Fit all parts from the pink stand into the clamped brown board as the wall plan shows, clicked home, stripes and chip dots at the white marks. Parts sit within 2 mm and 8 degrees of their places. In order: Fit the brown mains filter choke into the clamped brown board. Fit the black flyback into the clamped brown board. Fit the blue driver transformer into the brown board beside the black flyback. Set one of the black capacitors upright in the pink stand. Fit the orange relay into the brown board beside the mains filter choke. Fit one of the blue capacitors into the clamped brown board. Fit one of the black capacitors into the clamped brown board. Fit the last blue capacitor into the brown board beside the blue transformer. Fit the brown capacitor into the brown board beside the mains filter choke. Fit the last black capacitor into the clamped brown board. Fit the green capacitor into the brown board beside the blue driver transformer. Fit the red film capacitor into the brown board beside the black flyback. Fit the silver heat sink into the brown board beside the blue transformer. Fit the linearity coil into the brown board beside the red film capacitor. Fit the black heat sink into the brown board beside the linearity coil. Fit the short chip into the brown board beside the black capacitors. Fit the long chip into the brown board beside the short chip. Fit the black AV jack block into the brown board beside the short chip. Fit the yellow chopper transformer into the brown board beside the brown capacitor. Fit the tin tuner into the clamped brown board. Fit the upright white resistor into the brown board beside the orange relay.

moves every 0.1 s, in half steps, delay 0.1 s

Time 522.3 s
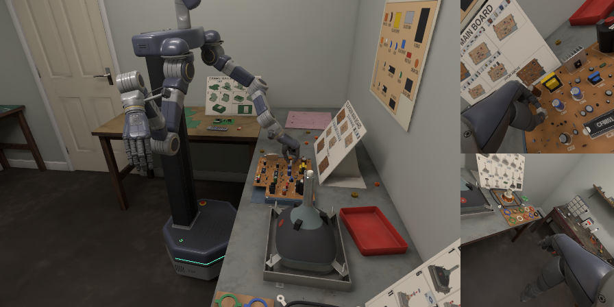C527 R427595438500600500525500403096t515488623i521606624m504606625r487607622l472604602e425610498 L561660537503600500402503519005t516467624i515438625m507455563r490458557l478459551e528592620

Lm500500504r500501506l501501503
Lm500498505r500501505l500500502
Lm500500506r500501505l500500502
Lr500500502
L498494502m500501503r500500501l501500502
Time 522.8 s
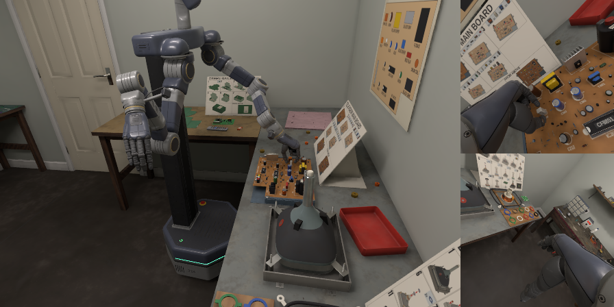C527 R427595439500600500525500403096t515488623i521606624m504606625r487607622l472604602e425610498 L561660537503600500402503519012t515472625i515434625m507456571r490460565l478461556e528592620

L498484502r500500501l501500502e508490501
L500468502e514484504
L499454504
L493438505
L481428510
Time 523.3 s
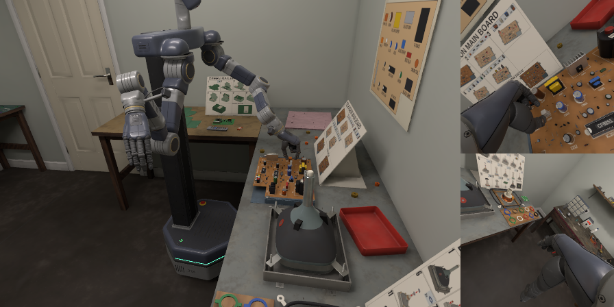C527 R427595438500600500525500403096t515488623i521606624m504606625r487607622l472604602e425610498 L560654537503600500402503519011t515472625i515434625m507457574r490460566l479461559e531590621

L470426514e516480514
L461434519e514482514
L461452519
L472474515
L483488508
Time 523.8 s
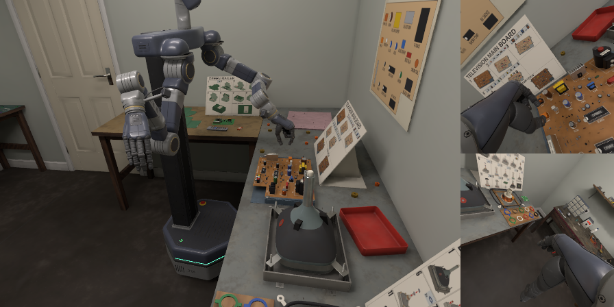C527 R427595439500600500525500403096t515488623i521606624m504606625r487607622l472604602e425610498 L553636541504600499402504519011t515472625i515434625m507457574r490460566l479461559e534586625

hold
hold
hold
hold
hold
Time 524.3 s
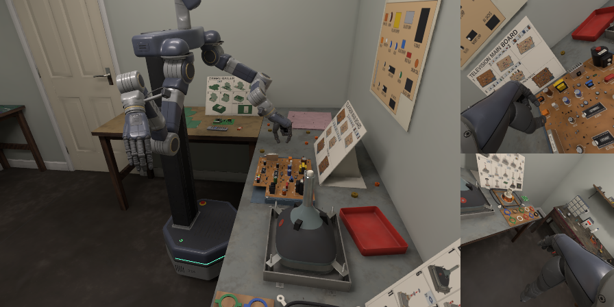C527 R428595438500600500525500403096t515488623i521606624m504606625r487607622l472604602e425610498 L551635541503600500402503519011t515472625i515434625m507457574r490460566l479461559e534586625

hold
hold
hold
hold
hold
